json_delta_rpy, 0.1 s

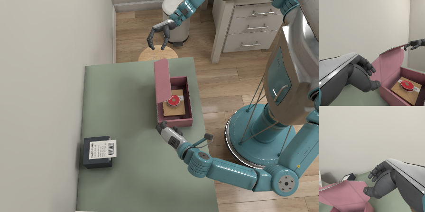R 672 -151 204, 17 91 -38, 98 -18 0, 28, tips 15 26 124, 21 69 125, 4 69 125. L 633 231 182, 2 -70 -72, -89 31 -33, 28, tips 15 -26 124, 21 -69 126, 4 -68 125. Base. Camera 646 623 1143, 3 -45 -89, -100 2 -4

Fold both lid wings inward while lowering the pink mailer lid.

{"left": {"position": {"x": 3.4, "y": 1.5, "z": 2.1}, "rotation": {"roll": -2.3, "pitch": 1.8, "yaw": 2.6}}}
